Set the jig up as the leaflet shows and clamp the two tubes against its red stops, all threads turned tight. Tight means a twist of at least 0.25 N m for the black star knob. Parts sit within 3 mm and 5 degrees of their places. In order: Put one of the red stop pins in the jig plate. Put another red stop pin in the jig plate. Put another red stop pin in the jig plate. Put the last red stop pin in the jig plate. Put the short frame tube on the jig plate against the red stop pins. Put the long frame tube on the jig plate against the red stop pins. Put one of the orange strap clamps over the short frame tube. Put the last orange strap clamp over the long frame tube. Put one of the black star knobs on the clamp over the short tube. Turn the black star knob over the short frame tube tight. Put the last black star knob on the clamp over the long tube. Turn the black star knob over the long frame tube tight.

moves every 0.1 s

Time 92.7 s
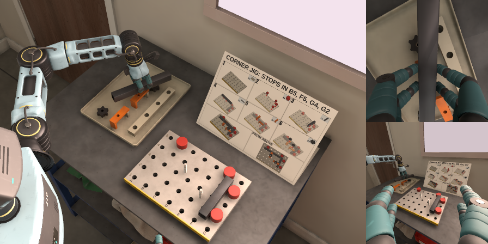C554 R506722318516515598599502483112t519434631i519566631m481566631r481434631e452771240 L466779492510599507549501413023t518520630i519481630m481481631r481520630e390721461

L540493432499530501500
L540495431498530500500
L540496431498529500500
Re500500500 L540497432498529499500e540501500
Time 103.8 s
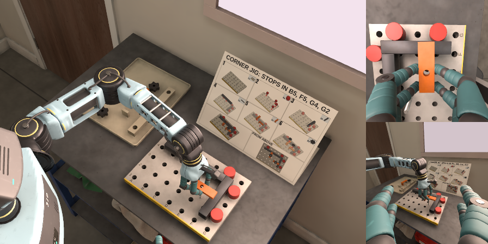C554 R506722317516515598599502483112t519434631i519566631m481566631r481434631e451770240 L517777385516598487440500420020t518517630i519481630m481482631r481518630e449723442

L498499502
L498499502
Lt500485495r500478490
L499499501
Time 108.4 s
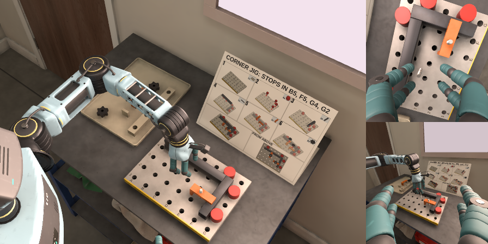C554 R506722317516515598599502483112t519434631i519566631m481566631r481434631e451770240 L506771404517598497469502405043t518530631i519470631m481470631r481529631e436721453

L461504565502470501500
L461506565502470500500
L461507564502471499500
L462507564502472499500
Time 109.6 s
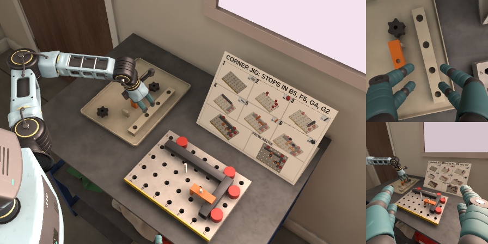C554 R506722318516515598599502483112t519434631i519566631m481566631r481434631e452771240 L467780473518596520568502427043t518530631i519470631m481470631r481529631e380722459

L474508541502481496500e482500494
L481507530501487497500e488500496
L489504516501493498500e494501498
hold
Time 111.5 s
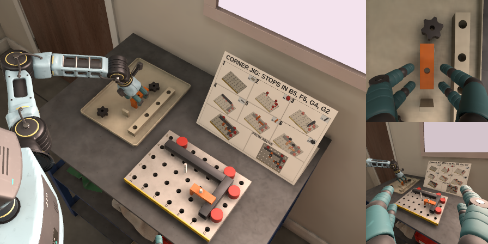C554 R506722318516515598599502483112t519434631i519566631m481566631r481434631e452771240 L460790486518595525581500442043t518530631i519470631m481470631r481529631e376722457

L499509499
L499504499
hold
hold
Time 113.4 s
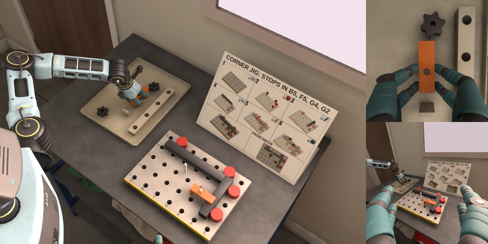C554 R506722318516515598599502483112t519434631i519566631m481566631r481434631e452771240 L460792486518595525581500442020t519517631i519481631m481482631r481518630e377722457

L508474483
L517472468
L526475451
L533478440
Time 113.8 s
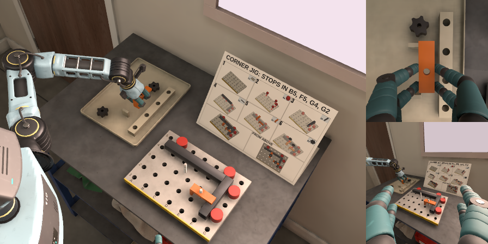C554 R506722318516515598599502483112t519434631i519566631m481566631r481434631e452771240 L465783477518595525581500442020t519517631i519481631m481482631r481518630e379722458

L537482433500501500500
L538484430
L538485429
L538486429e564501504
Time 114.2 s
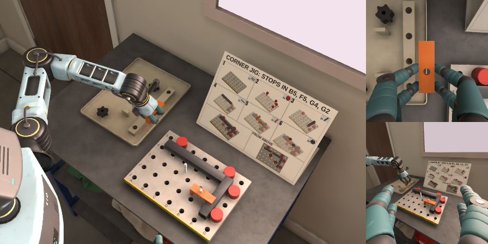C554 R506722318516515598599502483112t519434631i519566631m481566631r481434631e452771240 L477778456518595525581500441020t519517631i519481631m481482631r481518630e395722462

Re499498500 L538487429e569498498
L538487429500501500500e572497490
L538489429e573496483
L538490430e571496477
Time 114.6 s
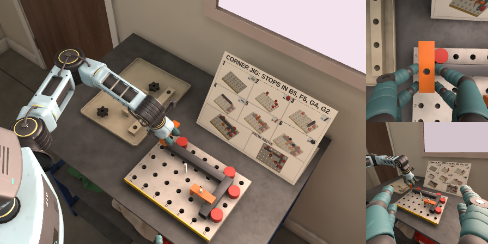C554 R506722318516515598599502483112t519434631i519566631m481566631r481434631e451770240 L492773427518595525580501441020t519517631i519481631m481482631r481518630e421722459

L536494433499501499500e567497470
L532498439e558499468
L521508458e539504476
L510516478e519506487
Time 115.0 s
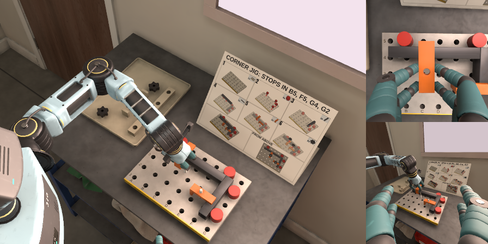C554 R506722317516515598599502483112t519434631i519566631m481566631r481434631e451770240 L503772407518595525580501440020t519517631i519481631m481482631r481518630e442721448

L502516494
L499508500
hold
hold
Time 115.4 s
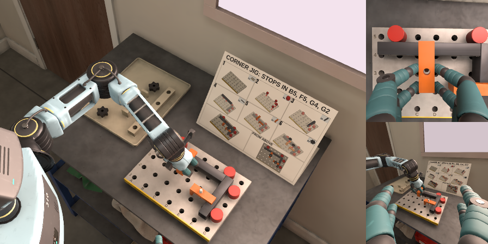C554 R506722317516515598599502483112t519434631i519566631m481566631r481434631e451770240 L505777404518595524580500440020t519517631i519481631m481482631r481518630e443723447

hold
hold
hold
L498499501
hold
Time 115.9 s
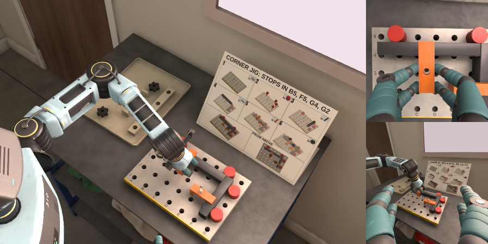C554 R506722317516515598599502483112t519434631i519566631m481566631r481434631e451770240 L505777404519595524580500440020t519517631i519481631m481482631r481518630e443723447

hold
hold
L499501500501501501500
L499504500501502502500
L499506499
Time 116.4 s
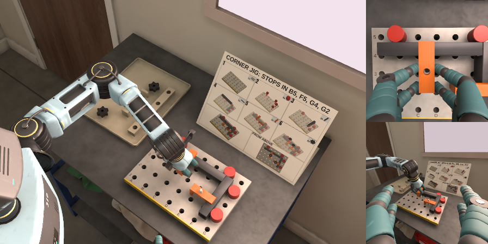C554 R506722317516515598599502483112t519434631i519566631m481566631r481434631e451770240 L505778404518595525579501439020t519517631i519481631m481482631r481518630e443723447

L499507499
L499508500
L499509500
L499510500500500500500
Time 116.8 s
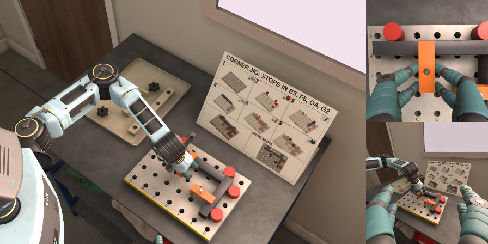C554 R506722317516515598599502483112t519434631i519566631m481566631r481434631e451770240 L505782404517595525579502439020t519517631i519481631m481482631r481518630e444724447

L499511499t500485494i500525489m500525489r500479491
L499512500
L499511500
L499507500
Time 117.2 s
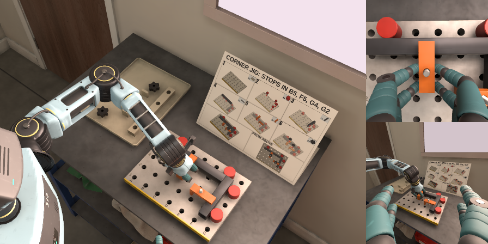C554 R506722317516515598599502483112t519434631i519566631m481566631r481434631e452770240 L505786404517595525579502439020t519517631i519481631m481482631r481518630e444726447

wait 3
Lt500492497i500513495m500513495r500489496
Lt499500500i500499500m500499500r500500501
L499499500t500502500i500498500m500498500r500502500
L499498500t500504500i500496500m500496500r500504500
L499496500t500511500i500490500m500490500r500510500
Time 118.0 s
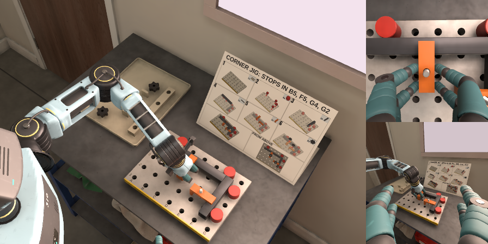C554 R506722317516515598599502483112t519434631i519566631m481566631r481434631e451770240 L505786404517595525579502439025t518520631i519479631m481479631r481520631e444726447

L499493500r500510500
L498484500i500494500m500494500r500506500
L497475501499498500500i500498500
L490469508497488498500
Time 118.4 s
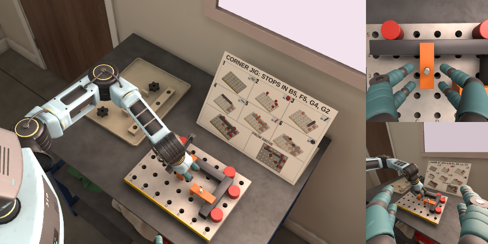C554 R506722317516515598599502483112t519434631i519566631m481566631r481434631e452770240 L505781404517595524579501439043t518530631i519470631m481471631r481529631e444724447

L482469516494476496500
L472476525492466494500
L466486531490460494500
L461494534490458494500
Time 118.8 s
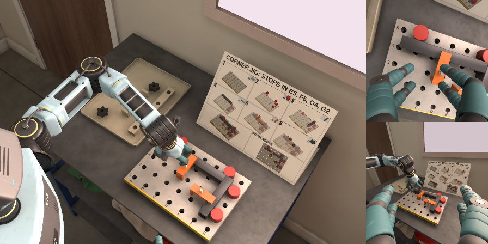C554 R506722317516515598599502483112t519434631i519566631m481566631r481434631e451771240 L496773412515596521595491471044t518530631i519470631m481471631r481529631e434722454

L458499536490457495500
L457502538491457495500
L455505539491456496500
L454506540491456497500
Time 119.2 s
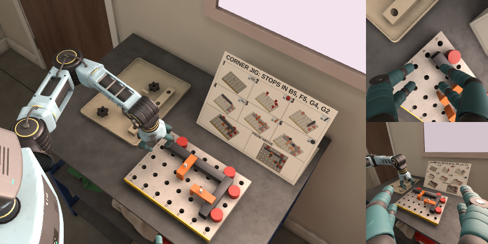C554 R506722317516515598599502483112t519434631i519566631m481566631r481434631e452771240 L482773425512598517596484524044t518530631i519470631m481471631r481529631e413723461

L453507540491456497500
L453508541492456498500
L453509541492456498500
L453509541493456499500e441497488
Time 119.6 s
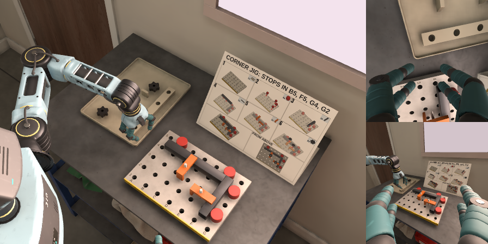C554 R506722317516515598599502483112t519434631i519566631m481566631r481434631e452770240 L465776440509599511568486572044t518530631i519470631m481471631r481529631e389721461

L453509540493456499500e445499484
L453509540494456500500e450502482
L453509539494456500500
L454509539495456501500
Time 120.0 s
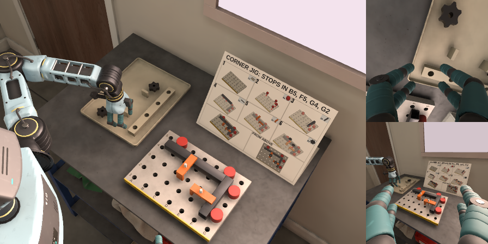C554 R506722317516515598599502483112t519434631i519566631m481566631r481434631e451770240 L449779454505600506520493598044t518530631i519470631m481471631r481529631e370721454

L455509538495456501500
L458509536496458502500
L462509533496461502500e481498486
L469508527497469502500e487501490
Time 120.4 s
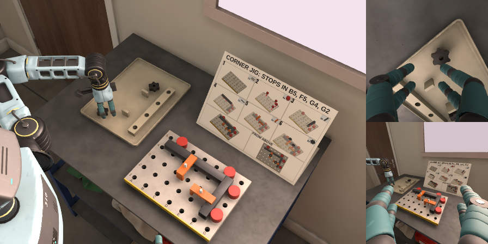C554 R506722317516515598599502483112t519434631i519566631m481566631r481434631e451770240 L434783468502600501468499595044t518530631i519470631m481471631r481529631e359720448

L476506519498478502500
L486503511500488501500
hold
hold
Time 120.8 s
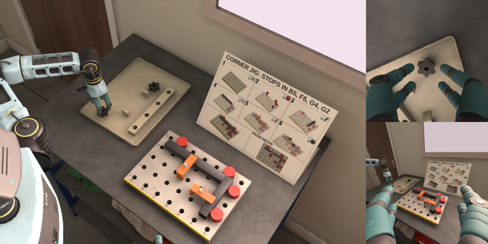C554 R506722318516515598599502483112t519434631i519566631m481566631r481434631e452770240 L428785473500600499450501586044t518530631i519470631m481471631r481529631e357720446

hold
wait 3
L499499498
hold
hold
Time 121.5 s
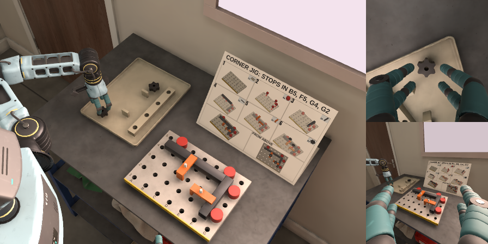C554 R506722318516515598599502483112t519434631i519566631m481566631r481434631e452770240 L428785473500600500449500586044t518530631i519470631m481471631r481529631e357720446

hold
L500506499
L500513499
L500519499
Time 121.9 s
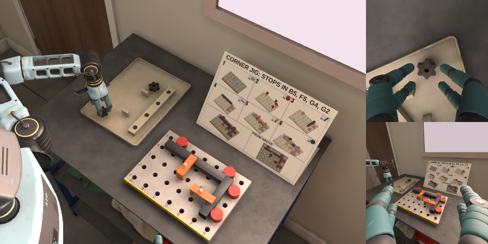C554 R506722317516515598599502483112t519434631i519566631m481566631r481434631e452770240 L428787473500600500449500586044t518530631i519470631m481471631r481529631e357720446

L500520499
L499519499
L499516499
L499510498
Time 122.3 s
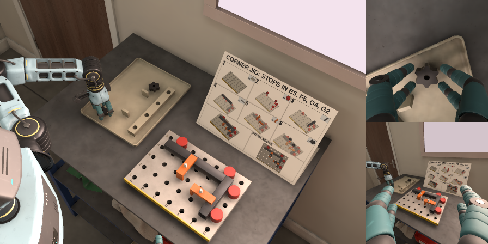C554 R506722318516515598599502483112t519434631i519566631m481566631r481434631e452770240 L428794473500600500449500586044t518530631i519470631m481471631r481529631e359720447

hold
hold
hold
Lt500495500i500505500m500505500r500495500
L499500500
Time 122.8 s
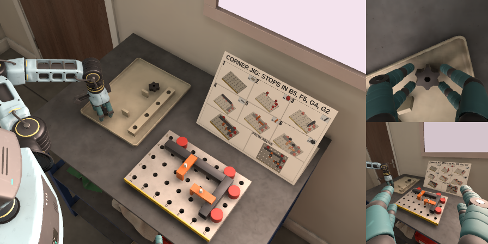C554 R506722318516515598599502483112t519434631i519566631m481566631r481434631e452770240 L428795473500600500449500586042t518529631i519471631m481471631r481528631e359720447

Lt500495500i500505500m500505500r500495500
Lt500495500i500505500m500505500r500495500
Lt500495500i500505500m500505500r500495500
Lt500495500i500505500m500505500r500495500
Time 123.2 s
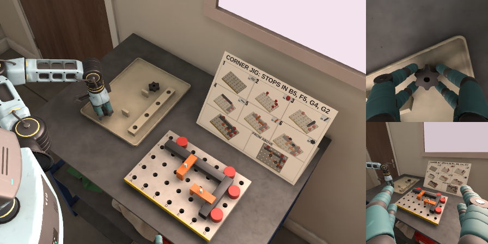C554 R506722318516515598599502483112t519434631i519566631m481566631r481434631e452770240 L428795473500600500449500586029t518522631i519477631m481477631r481522631e359720447

Lt501500500i500505500m500499500r500495500
Lt500496498i500506498m500506498r500494498
Lt500488495i500518493m500519493r500483493
Lt500480493i500529487m500530487r500472487
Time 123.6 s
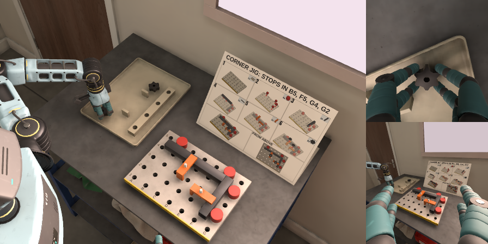C554 R506722318516515598599502483112t519434631i519566631m481566631r481434631e452770240 L428795473500600500449500586025t519520630i519480631m481479631r481519631e359720447

Lt500480492i500531484m500531485r500470485
L499498499i500530485m500529486
L500490498m500525487e499503499
L503481495t499487494m500522489e497503498
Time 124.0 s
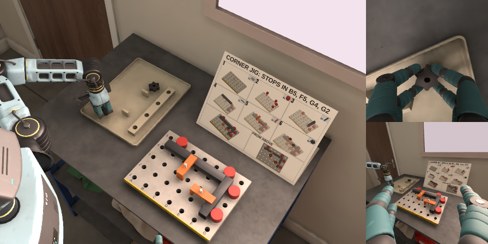C554 R506722318516515598599502483112t519434631i519566631m481566631r481434631e452770240 L428794473500600500449500586016t520514628i519482630m481487629r481519630e359720447

L515476484500502500500t499488495e504502503
L527477472500503500500e513501510
L541479459500505500500e527502518
L550481451500505500500e538504524
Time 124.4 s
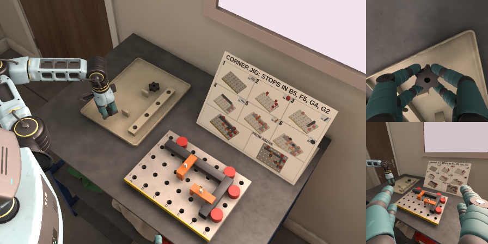C554 R506722318516515598599502483112t519434631i519566631m481566631r481434631e452770240 L437786464500600500452500588016t520514628i519482630m481487629r481519630e362721450

L554483446500506500500
L555484445499506500500
L556485444499506500500
L556486444499505499500
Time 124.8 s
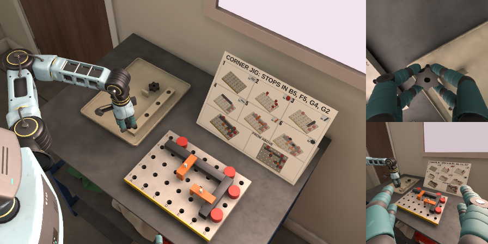C554 R506722318516515598599502483112t519434631i519566631m481566631r481434631e451770240 L457781445499600501459499591017t520515629i519482630m481486629r481519630e382722459

L556487444499505499500
L556487444499505499500
L556488444499505499500i501529485m501522489r501470485
L557488443499505499500e581499488
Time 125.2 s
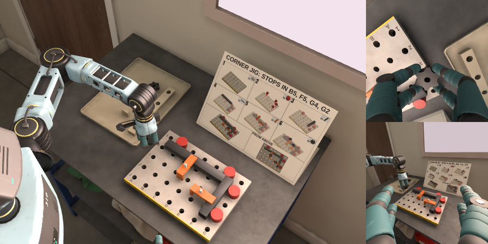C554 R506722318516515598599502483112t519434631i519566631m481566631r481434631e451770240 L477776425499600500464500593018t520516629i519482630m481485629r481518630e410722461

L556489443500506499500i501529485m501523488r501470484e578497479
L557489443500506499500e574495470
L556491444500505499500i501529485m501524488r501470484e571495463
L556492444499505499500i501529485m501525488r501470484
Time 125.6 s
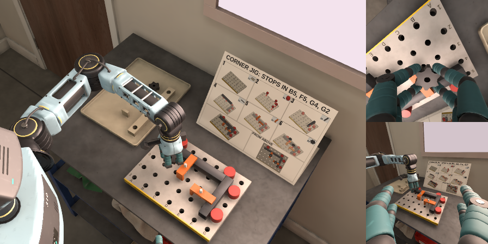C554 R506722317516515598599502483112t519434631i519566631m481566631r481434631e451770240 L497773405499600500471499596019t521517629i519482630m481484630r481518630e437721452

L553494447499505498500t497485494i501529485m501525488r501470484
L549496451499505498500i501529485m502525488r501470484
L539499461500504498500i502529485m502525488r502470484
L528502472500503498500i502529485m502525487r502470484
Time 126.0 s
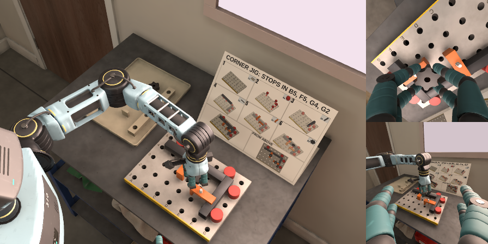C554 R506722317516515598599502483112t519434631i519566631m481566631r481434631e451770240 L513771389498600500476500597019t520517629i519482630m481483630r481518630e455720435

L516502485i502529485m502525487r502470484
L507501494i502529485m502526487r502470484
Li502529485m502526487r502470484
Li502529485m502526488r502470484
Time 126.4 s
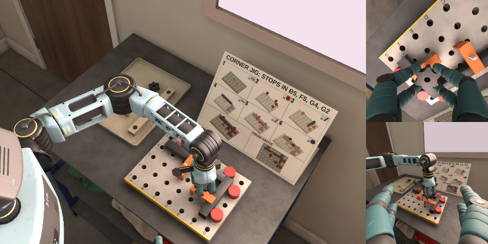C554 R506722317516515598599502483112t519434631i519566631m481566631r481434631e451770240 L519772383500600500478500598019t520517629i519482630m481483630r481518630e459720430

Li502529485m502526488r502470484
Li502529485m502526487r502470484
Li502529485m502526487r502470484
L498500501i502529485m502526487r502470484
L498500502i502529485m502526487r502470484
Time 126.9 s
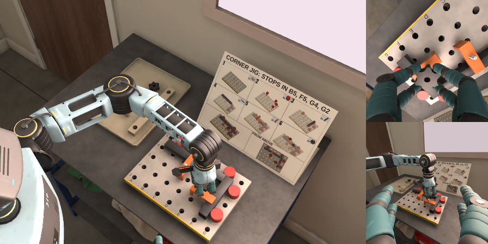C554 R506722317516515598599502483112t519434631i519566631m481566631r481434631e451770240 L519772383500600500478500597019t520517629i519482630m481483630r481518630e459720431

Li502529485m503526487r502470484
L499499501i503529485m503526487r503470484
Li503529484m503526487r503470483
Li503529484m503526487r503470483
Li503529484m503526487r503470483
L499501500500500501500i503529484m503526487r503470483
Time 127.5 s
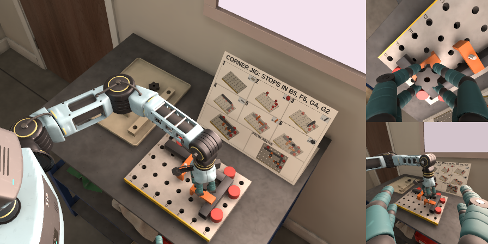C554 R506722317516515598599502483112t519434631i519566631m481566631r481434631e451770240 L519772384500600500478500597019t520517629i519482630m481483630r481518630e458720431

L499504500i503529484m503526487r503470483
L499506500499500502500i503529484m503526487r503470483
L499506500i503529484m503526487r503470483
L499506500i503529484m503526487r503470483
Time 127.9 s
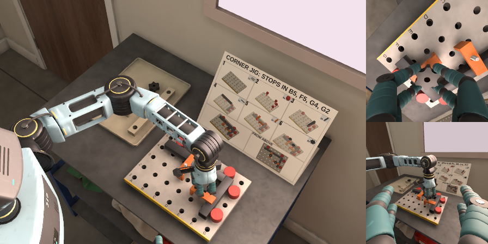C554 R506722317516515598599502483112t519434631i519566631m481566631r481434631e451770240 L519774383498600499478500597019t520517629i519482630m481483630r481518630e459721430

L499506500i503529484m503526487r503470483
L498507500501500499500i503529484m503526487r503470483
L498509500501500498500i503529484m504526487r503470483
L498508500i504529484m504526487r503470483
